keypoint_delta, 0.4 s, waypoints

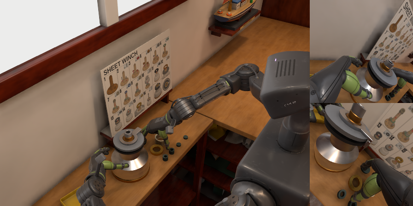R 0 935 954, -1 100 -2, -92 0 38, 88, tips 15 -5 125, 23 99 126, 7 97 125, -10 41 61, -22 41 55. L -144 872 814, 62 43 65, 73 -2 -68, 88, tips 15 5 125, 24 -98 125, 7 -98 125, -10 -41 66, -21 -39 60. Base. Camera 979, 0 61 79, 100 0 0

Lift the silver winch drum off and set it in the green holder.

R521483537434480402442470438t500501499i500500499m500501500r500500504l501499504 L500500500503500497497500503t500500500i500501501m500500500r500500499l500500500 B500500500
